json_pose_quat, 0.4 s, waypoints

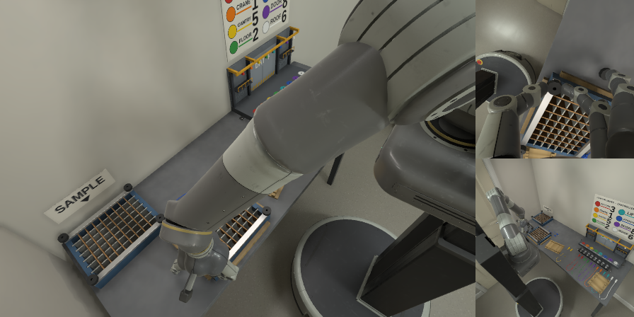R 378 480 871, 0 0 -100, 95 30 0, 22, tips 0 -24 175, 30 95 177, 0 21 177, -30 94 176. Base. Camera 165 565 1556, 43 -47 -77, -79 -61 -7
{"arm": {"position": [0.378, 0.480, 0.871], "rotation": [0.001, -0.590, -0.808, 0.000], "gripper": 0.022, "thumb": [0.000, -0.024, 0.175], "index": [0.030, 0.095, 0.177], "middle": [0.000, 0.021, 0.177], "ring": [-0.030, 0.094, 0.176]}, "base": [0.000, 0.000, 0.000]}

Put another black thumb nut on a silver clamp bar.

{"arm": {"position": [0.379, 0.479, 0.871], "rotation": [0.002, -0.876, -0.483, 0.000], "gripper": 0.007, "thumb": [0.000, -0.009, 0.170], "middle": [0.000, 0.000, 0.169]}}
